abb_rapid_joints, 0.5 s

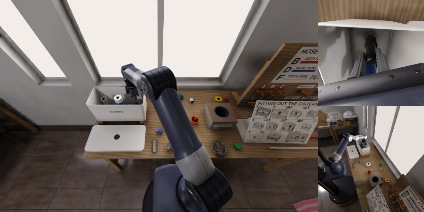R joints -32 60 49 0 72 -79, 579 320 187, 0 -1 -100, -94 -35 0, 23. Torso joints 532. Base. Camera 18 155 802, 63 0 -78, 0 -100 0
MoveAbsJ [-31.7,59.8,48.5,-0.3,71.8,-78.6], vmax, fine, tool0;
g_MoveTo 23.4;
Set_torso [531.9];
Set_base [0.0,0.0,0.0];

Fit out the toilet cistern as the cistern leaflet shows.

MoveAbsJ [-31.6,59.8,48.7,-0.3,71.5,-11.3], vmax, fine, tool0;
g_MoveTo 13.6;
